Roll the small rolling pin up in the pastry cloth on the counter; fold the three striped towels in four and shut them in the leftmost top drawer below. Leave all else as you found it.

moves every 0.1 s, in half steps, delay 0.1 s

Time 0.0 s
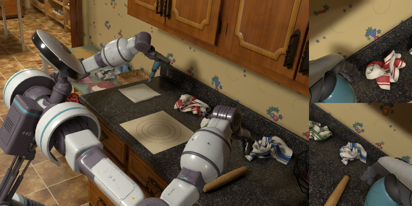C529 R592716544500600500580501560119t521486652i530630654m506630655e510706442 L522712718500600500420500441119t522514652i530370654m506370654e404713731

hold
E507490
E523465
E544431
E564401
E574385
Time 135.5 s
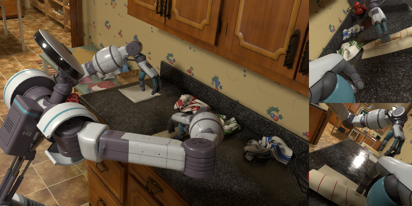C529 R540755637484596522444473578031t521531653i530583654m506583654e548687499 L507730713500600500412500548045t521474653i530409655m506409654e387729732

R492500510478500485500
R494502508478500485500i500501500
R494502508478500485500
R494502508480500485500
R492502510481500483500
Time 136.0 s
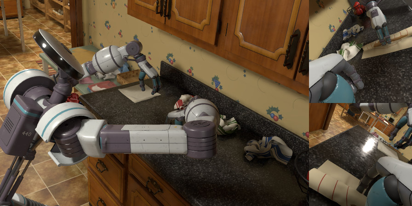C529 R539756638497600503442496581033t521531653i530585654m506584654e549675509 L507730713500600500412500548045t521474653i530409655m506409654e387729732

R492504510479500483500
R494504510478500485500
R494504508478500485500
R494504508480500485500
R494506510480500485500
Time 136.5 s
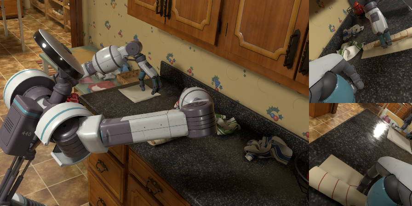C529 R538757640511598485443519580033t521531653i530585654m506584654e548663522 L507730713500600500412500548045t521474653i530409655m506409654e387729732

R494506510478500485500
R494508508478500485500
R494508508478500485500i500502501
R495508507478500485500i500503501
R496508505478500485500i500505501
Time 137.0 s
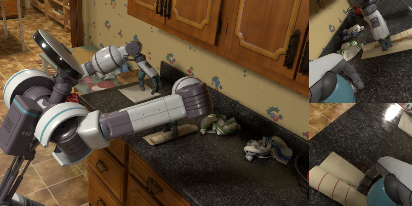C529 R537757642523592467447540574031t521531653i530581654m506583654e545653537 L507730713500600500412500548045t521474653i530409655m506409654e387729732

R496510505478500485500m500502501
R496510505480500485500t500501499i500506502m500503501
R499510502487500490500i501507502
Rm500505502
Ri501507501m500506502
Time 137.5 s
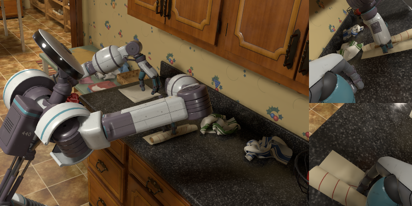C529 R537756643533583455452555568030t522531653i530582654m506582653e546659546 L507730713500600500412500548045t521474653i530409655m506409654e387729732

Rt500500501i500508502
Rm500506502e513542495
Rm499507502
Ri500509501
Rt500501500i500508501
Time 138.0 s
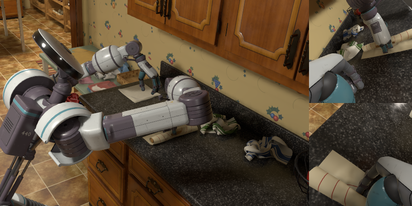C529 R537756643533583455452555568032t521531654i530583655m506583654e548664545 L507730713500600500412500548045t521474653i530409655m506409654e387729732

R501512498t500498499i500512500m500509501
R500510500497500501500t500501499i500509501m500506501e504518500
R500508500t500497500i500513501m500510501e505522504
R497508501497500503500t500496500i500513501m500511501
Ri501514501m500512501
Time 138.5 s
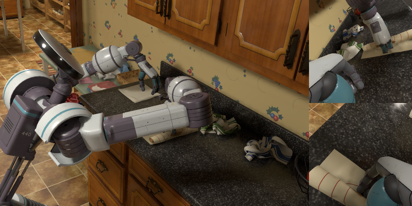C529 R536756643532583455452555568037t521529653i530586654m506586654e549666544 L507730713500600500412500548045t521474653i530409655m506409654e387729732

Rt500498500
R500510500i501511501
hold
Ri500510501
R500510500499498502500m499506502
R497500501503498503500
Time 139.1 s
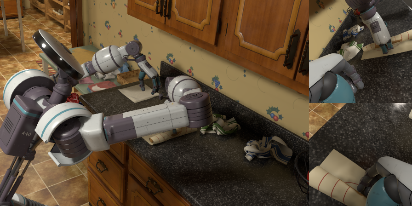C529 R536755643532583455451555568044t521527653i530590654m506591654e549666545 L507730713500600500412500548045t521474653i530409655m506409654e387729732

R497490503508500506500i500509501m500505502
R501486498513500510500i500506501m500503501
R505486493518500514500i500502501m500496499
R507488488523500518500i500493500m500494499
R508490486525500519500t500501500i500497499m500496499
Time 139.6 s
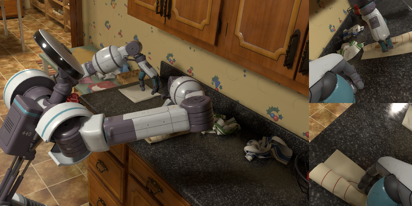C529 R536753643526589463448546572050t521527653i530599656m505595656e550668538 L507730714500600500412500548045t521474653i530409655m506409654e387729732

R510494487527500520500i500495499m500496499
R508496490528500520500i500494499m500497499
R509498489528500522500t500501500i500496500m500498500
R510498487528500522500t501505499i500495499m500498499
R510498487530500521500t500501500i500498500m500499500
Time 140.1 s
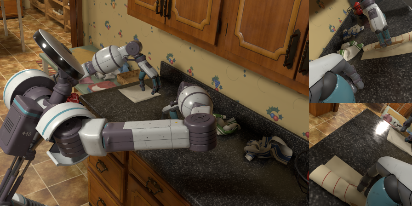C529 R537751641510598485442518580042t521527653i530590655m505589654e551677520 L507730713500600500412500548045t521474653i530409655m506409654e387729732

R507500488532500522500t500501500
R507502488530500521500t500503500i500497500m500498500e491534442
R509504489529500523500t500501500i500498500m500498500e491526453
R508504490529500523500t500502500m500499500e490526455
R506510490528500522500t500505499i500496499m500498500e492536462
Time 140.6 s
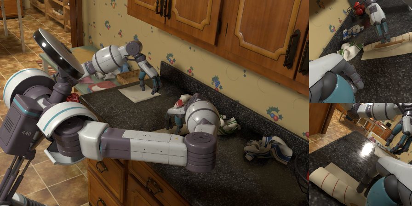C529 R538750640491599512442485580035t522531653i530586654m505587654e549687504 L507730713500600500412500548045t521474653i530409655m506409654e387728732

R508504492527500518500t499500500i500499500m501500500e490538461
R506510492525500517500t500503500i500498500m500499500e490546466
R506510492525500519500t500497501i500501501e492540473
R505510493523500518500i500501500m500501500e493530480
R507510494520500515500t500498500i500501500m500499500
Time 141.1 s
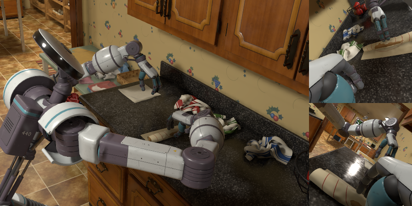C529 R539752638475591534447458573031t521533653i530584654m506585654e547696495 L507730713500600500412500548045t521474653i530409655m506409654e387729732

R504508495517498511500
Rm500499500
R500502500503500503500
hold
hold
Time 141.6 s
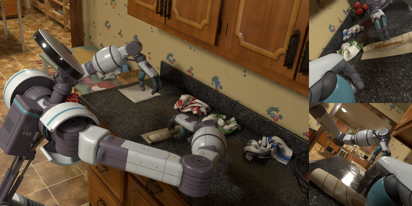C529 R540753638468584544451445567033t521531653i530585654m506585654e546702493 L507730713500600500412500548045t521474653i530409655m506409654e387729732

R497500507500506500500
R495498513502512501500
R492498514502516501500
R493498512502516501500
R496498509
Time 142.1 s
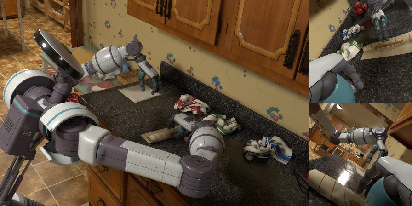C529 R539753640470583547456445571033t521531653i530585654m506585654e545702491 L507730713500600500412500548045t521474653i530409655m506409654e387729732

hold
hold
hold
R500502500
R500506500
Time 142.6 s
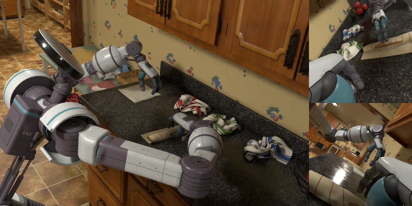C529 R539753641472583548459444572033t521531653i530585654m506585654e545702491 L507730713500600500412500548045t521474653i530409655m506409654e387729732

R500512500
R500514500
R500512500
R500508500
R500506500498500499500i500499500
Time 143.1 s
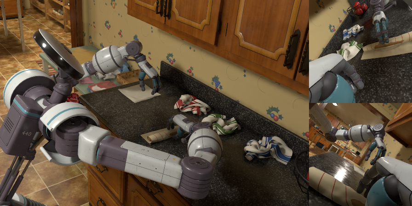C529 R539755641472583548459444572034t521531653i530586654m506585654e545703491 L507730713500600500412500548045t521474653i530409655m506409654e387729732

R497504503492500494500
R495502507483500489500i500498500
R494500510477500486500t500499501
R494500510477502488500i500497500
R494498510477502488500
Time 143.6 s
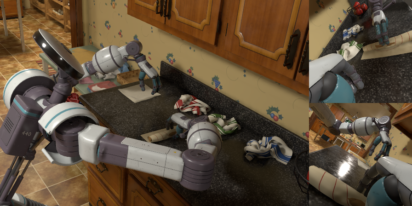C529 R538756642478590538455456578034t521531653i530585655m506585654e546696494 L507730713500600500412500548045t521474653i530409655m506409654e387729732

R494500510477500486500
R493498512477498486500
R494500510477500486500
R494500510477500486500t500501499i500501500
R494500510477500486500
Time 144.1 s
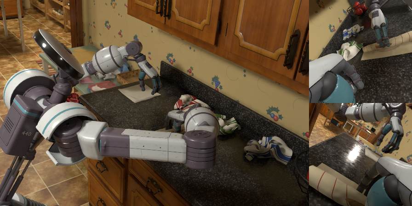C529 R537756644489597520452477585033t521531654i530583655m506585654e548682504 L507730713500600500412500548045t521474653i530409655m506409654e387729732

R493500512479500487500
R493502512479500487500
R493502512477500486500
R494502510477500486500
R493504512477500486500
